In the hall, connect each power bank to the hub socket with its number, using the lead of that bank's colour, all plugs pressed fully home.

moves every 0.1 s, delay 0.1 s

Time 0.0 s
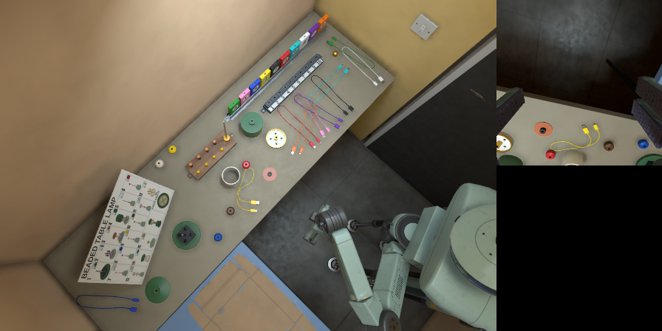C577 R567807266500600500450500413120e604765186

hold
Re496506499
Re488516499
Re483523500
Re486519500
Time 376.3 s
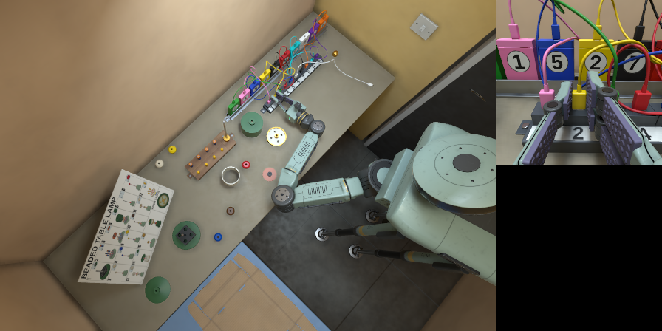C577 R536843415428509569570499572019e540827292

hold
R505498495
R514496486
R521489483497500496500
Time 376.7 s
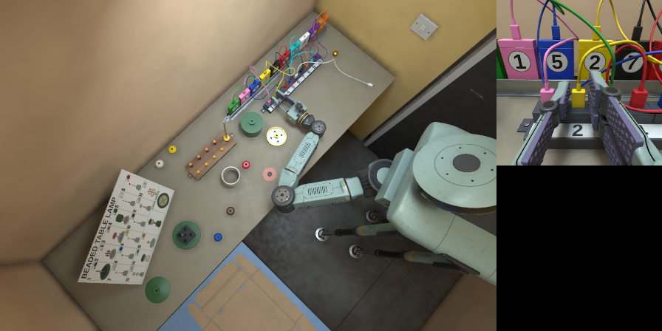C577 R539843413429509569570500572023e540827291

R525481487493499490500
R533481498490499486500
R542489509489499485500
R550495515489499484500
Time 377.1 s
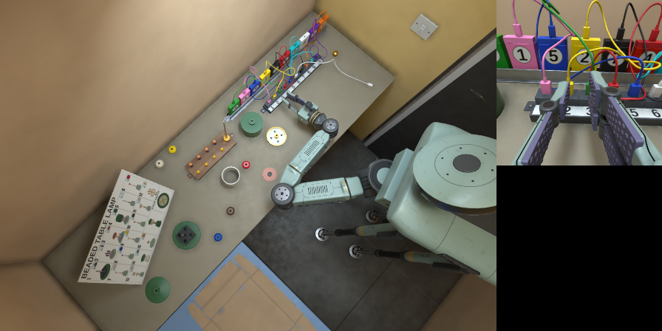C577 R553836411432531566569496573023e538824301

R553499517489499484500
R544501513491499488500
R521501506496499494500
hold
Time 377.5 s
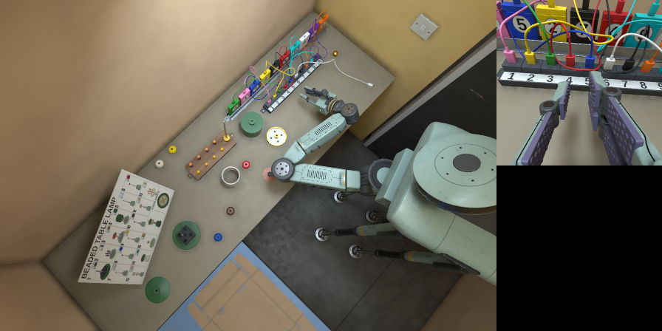C577 R570835416438549561567494574023e540826322

hold
hold
R513501503497500497500e502498515
R526502507494500493500e504485532
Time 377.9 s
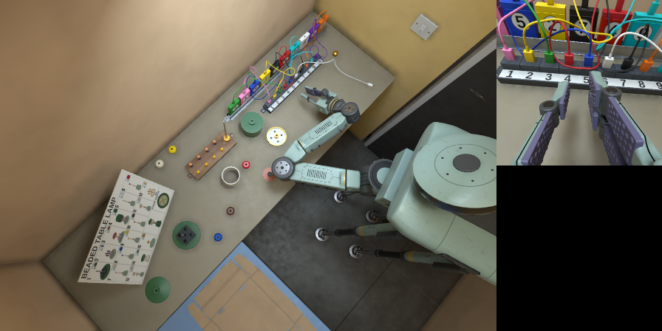C577 R572836416439552560566493574023e540826326

R537503511492499489500e506471544
R543503512490498487500e509464548
R547502512489498486500e514463548
R547502512489498486500e518464543
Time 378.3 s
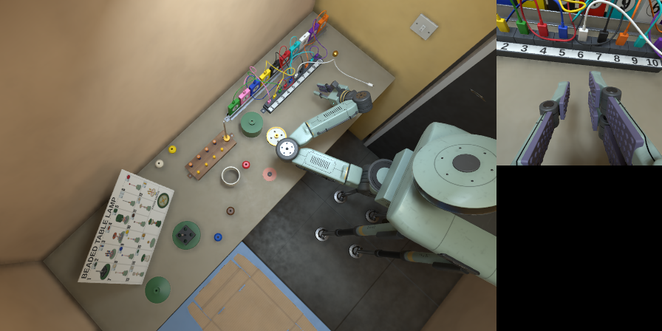C577 R590837421449570550563492577023e545812346

R547503513490498485500e520463538
R547504512489498485500e519462531
R547503511489498486500e521465528
R547502512489498486500e523465525
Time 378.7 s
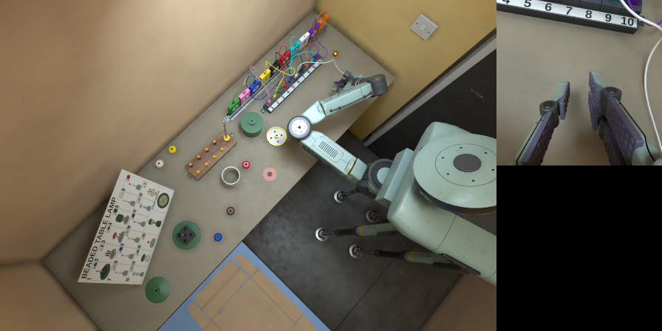C577 R609838426462585537559492580023e552799359

R548502513489498486500e526468524
R547502513489498486500e527484525
R547503512489498486500e526504526
R548503512489498485500e527515527
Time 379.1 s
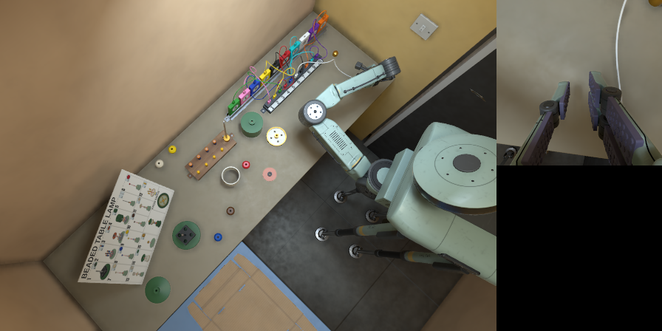C577 R632839432481597518554495584023e567788373

R548503513489498486500e529515526
R546503512489498487500e530514524
R537502509491498489500e526512519
R526501507494498492500e518507512
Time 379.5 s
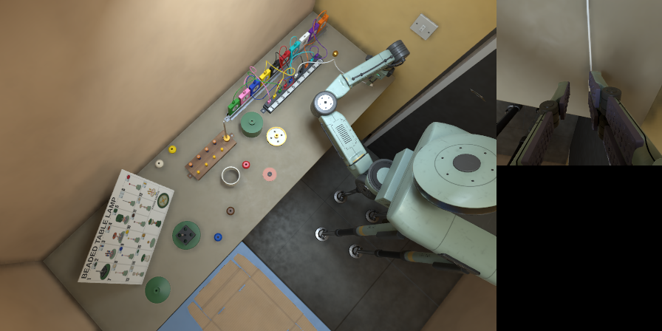C577 R650840436498600503551499586023e577793382

R513501504497499496500e508504505
hold
hold
hold
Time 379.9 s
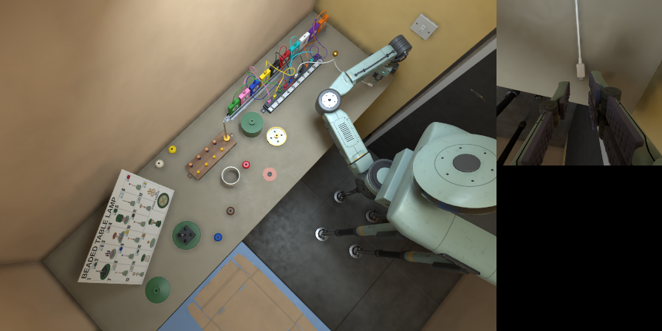C577 R655840438503600498550500587023e582795385

R492516505501496501500
R486531509501492501500
R489532507500494500500
R496524502
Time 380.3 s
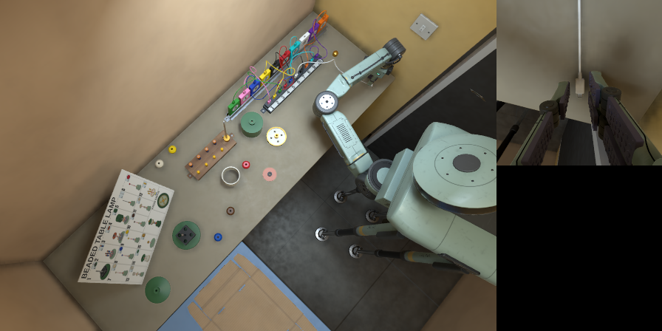C577 R651850440503600499543500590023e580800384

R500514500
R500508500
R500505500
R500504500e500499500
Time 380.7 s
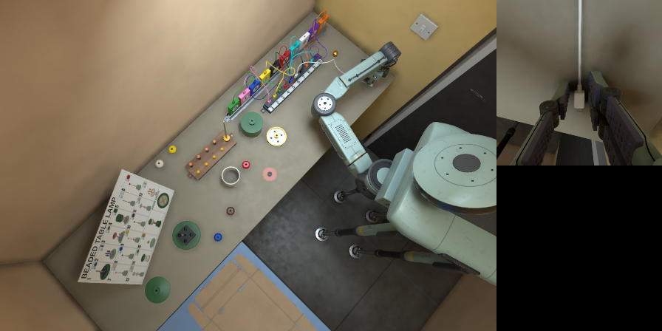C577 R651854440503600499543500590023e579803384

Re500498500
hold
hold
R500502500500500500490
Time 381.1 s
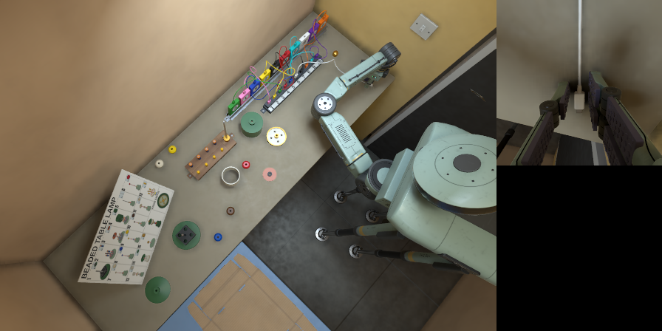C577 R651855440503600499543499590023e579802384

R500502500500500500490
R500502500499500500490
R500502500499500500490
R500501499500500500487
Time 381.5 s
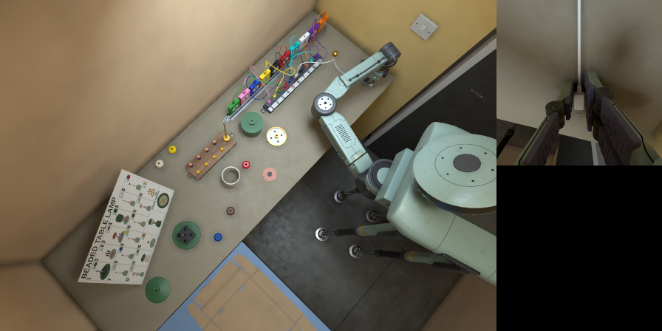C577 R651855440502600499543500590013e580802384

hold
hold
hold
hold
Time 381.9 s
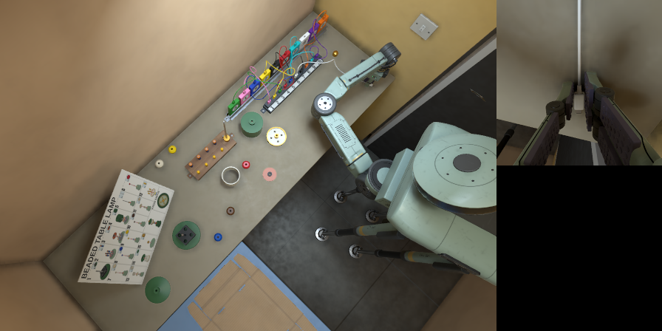C577 R651855440502600500543499590012e579802384

hold
R500492499
R500482499
R500472500
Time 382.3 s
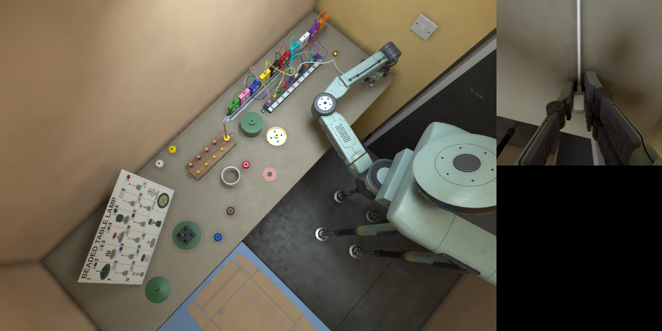C577 R651852440502600499543499590012e579802384

R499467501501500501500e501480499
R491466505505502506500e501473498
R483468509510503511500e500471496
R479468511512504514500e499470494
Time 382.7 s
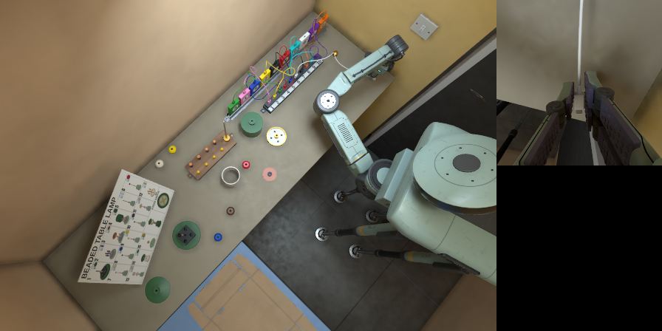C577 R647837442494600508545496589012e580790383

R478469512512504514500e500472494
R476469513512504515500e499472492
R475472512512503515500e497474490
R473473512512503515500e496476489
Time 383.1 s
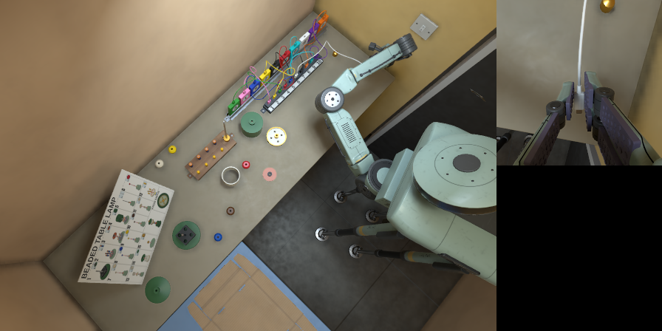C577 R637823448474593526552490585012e579778380

R472474512512504515500e495478488
R471476513512504515500e494481488
R469479513511503515500e493482487
R467483512511502515500
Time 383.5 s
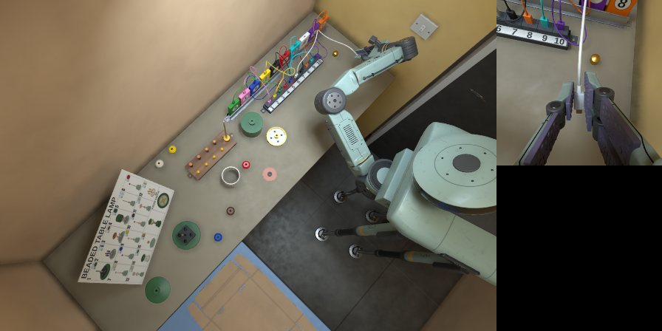C577 R626814453458580542558488580012e577771376

R466486512511503515500
R464491512511503515500
R462496512511502516500e484507490
R463500513511502516500e485510493
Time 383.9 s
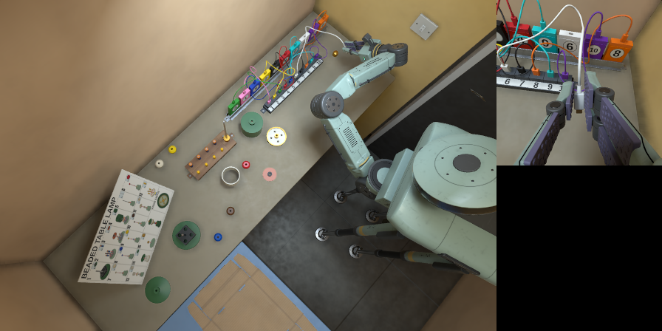C577 R608808459442558557565490576012e571768369

R464503515511502516500e489507494
R467504518511502516500e490514498
R470507521510502516500e492519502
R470509524510501516500e497514504
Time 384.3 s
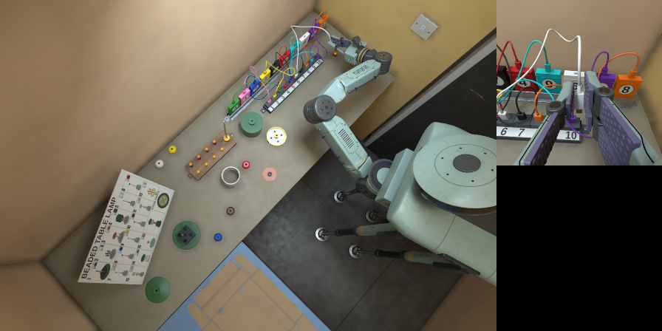C577 R593810467433533566569494573012e567774368

R472509525511501516500
R474509525511501516500
R475510524509501515500
R479512521506500509500
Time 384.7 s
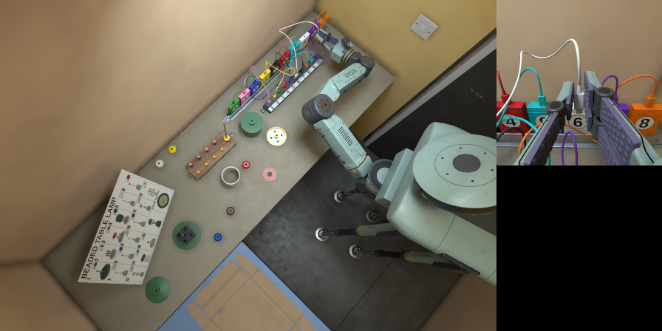C577 R582814476429508570570499572012e567778371

R484512516502500503500
R486512513
R487513512e501507503
R490512510
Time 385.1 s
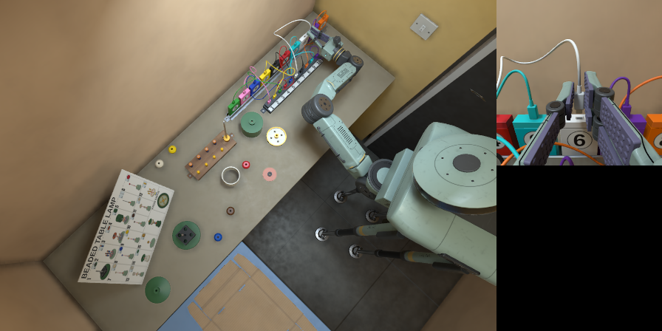C577 R575819483428502570570501572012e568783373

R495509506
R498505503
hold
R500500500
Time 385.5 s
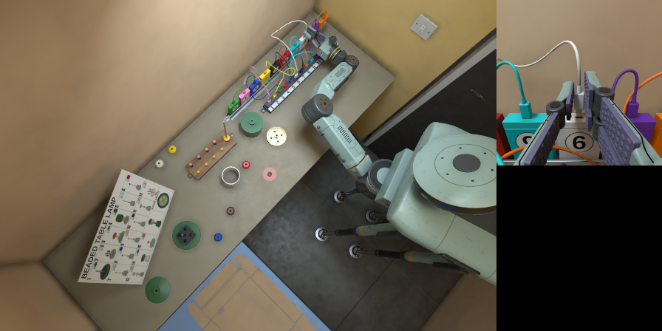C577 R573822486429502570570500571012e569786375

hold
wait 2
R501500500499500500500
R501501500
R501503500
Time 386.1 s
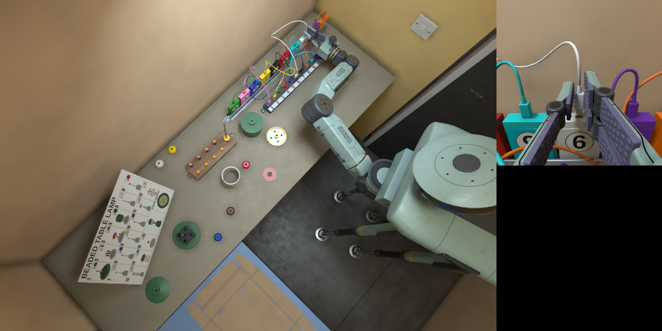C577 R573822486429503570570501571012e569786375

R499504500
R498503500
R499502500
R501502500
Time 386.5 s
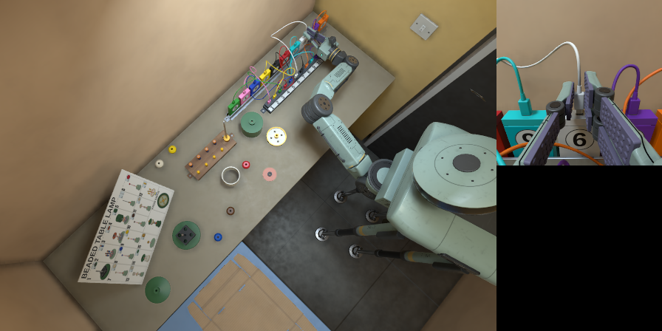C577 R572824486429503570570501571012e569786375

hold
hold
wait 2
R499501501
R499503501
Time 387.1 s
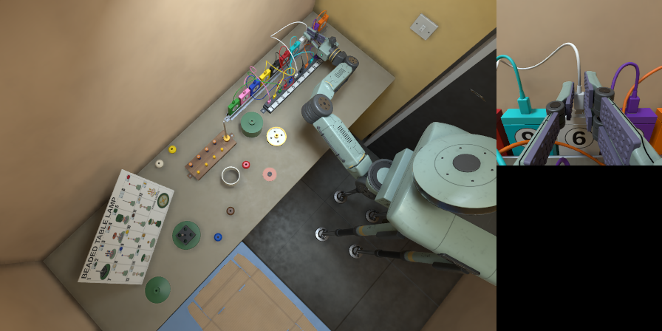C577 R572824486429503570570501571012e569787375

R500505500
R500505500
hold
hold
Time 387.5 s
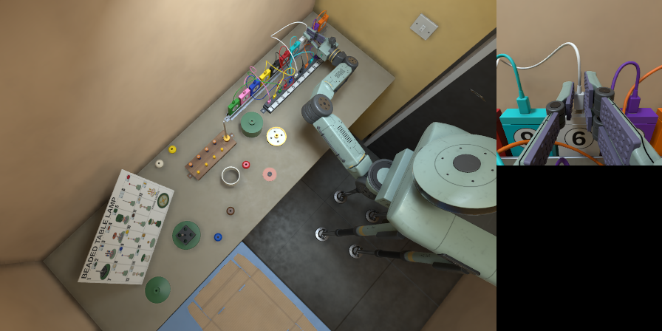C577 R572825486429502570570501571012e569787375

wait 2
R500508500499500499500
R500512500498500498500
R500516500
R500520500497500497500
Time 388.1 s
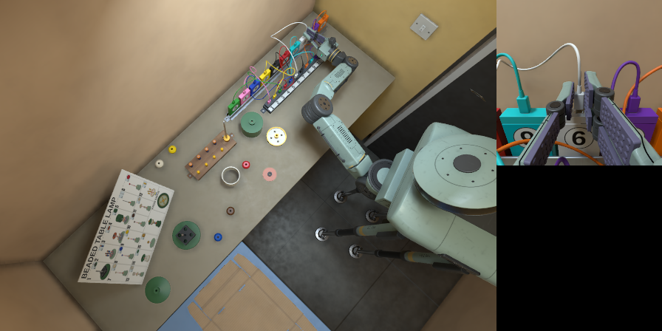C577 R572825486428502570570501572012e569788375

R500523500496500496500
R500526500495500496500
R500524500
hold
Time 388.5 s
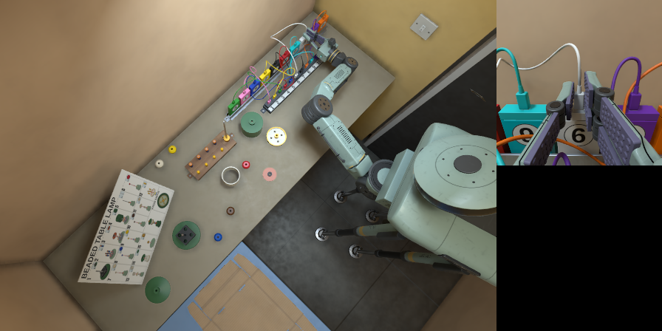C577 R573826486428501569569500572012e569790376

hold
R500511500496501497500
R500501500497501499500e499491497
R500499500
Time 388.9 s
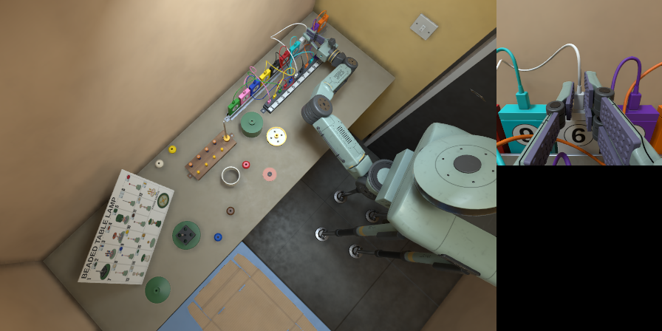C577 R572826486429502570570500571012e569788375

R500498500
hold
hold
R500499500500500501512
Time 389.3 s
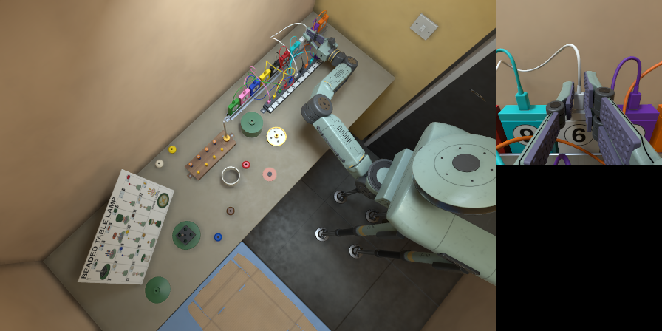C577 R572826486429503570570501571012e569787375

hold
hold
hold
hold
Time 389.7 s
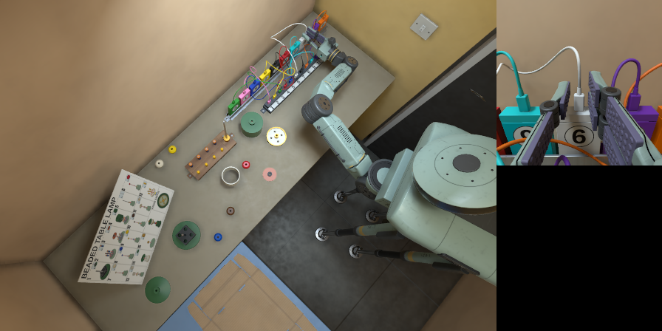C577 R572825486429503570570501571024e569787375

hold
R505499494
R515496486
R525491477
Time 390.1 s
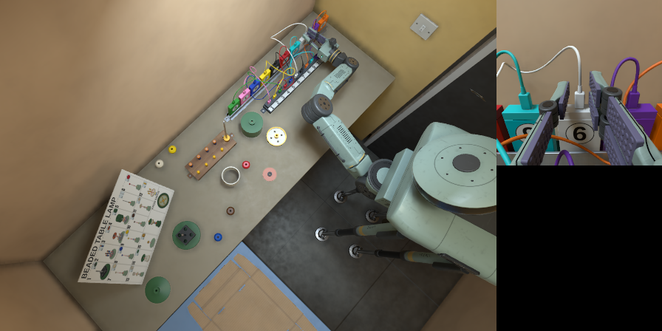C577 R575825483429503570570501571024e569786375

R531487470e502486498
R526489474500499499500
R512495488
hold
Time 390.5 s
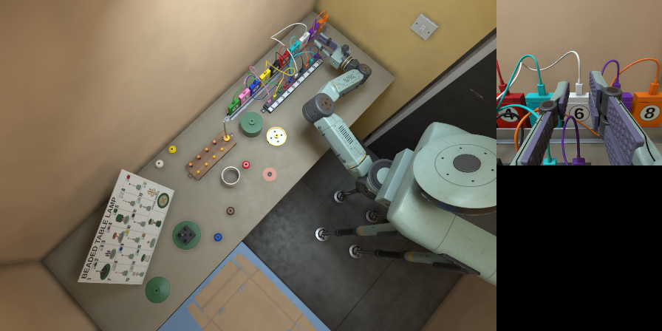C577 R585821473429503570570501571024e569782374

hold
hold
R508499489
R515498478499500499540
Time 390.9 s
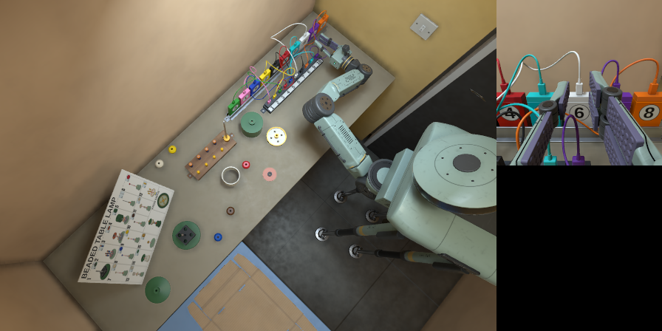C577 R587821472428503570570501572024e569782374

R518499467498500498540
R516502458498500497540
R509507454498500497540e489495488
R501512452497499498500
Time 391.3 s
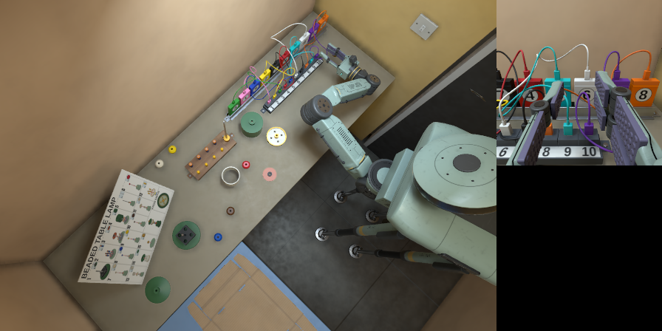C577 R593822454429508570570500571046e565780370

R495515453497499498500
R492517452498499497500
R490517453498499497500
R490517455498499497500e484503481
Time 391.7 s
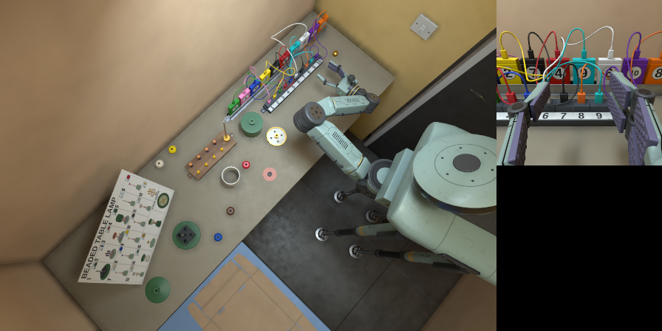C577 R590828434429513569570500571070e557781362

R491515464498499498500e490498486
R493511473e496493492
R496505486499500499500e499493495
hold
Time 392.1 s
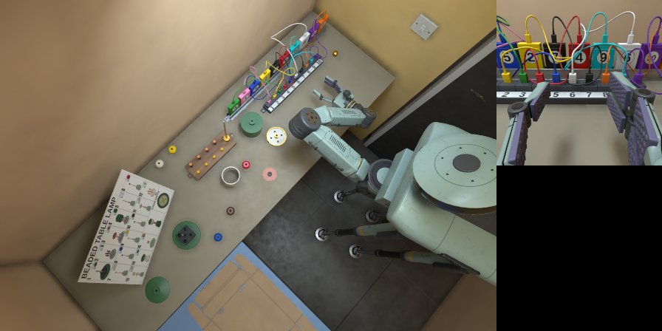C577 R587833422430516569570500571070e555779357

hold
R500500500500499500500
R500500500
hold
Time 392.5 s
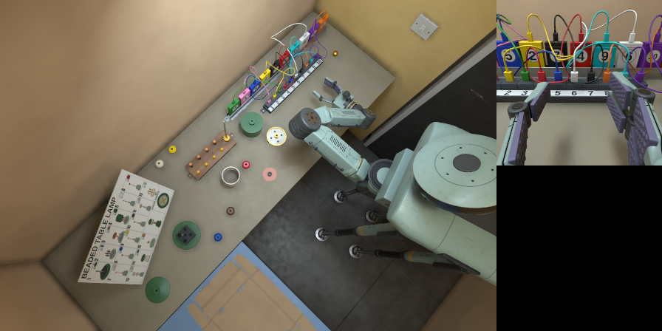C577 R587833422429517569570500572070e555779357

hold
hold
hold
hold
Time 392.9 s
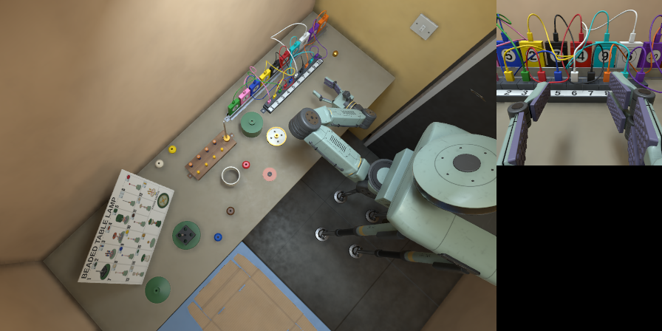C577 R587833422429517569570500572070e555779357

hold
hold
hold
hold
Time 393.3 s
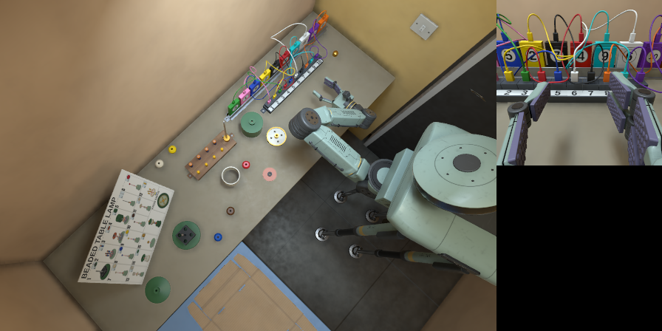C577 R587833422429517569570500572070e555779357

done
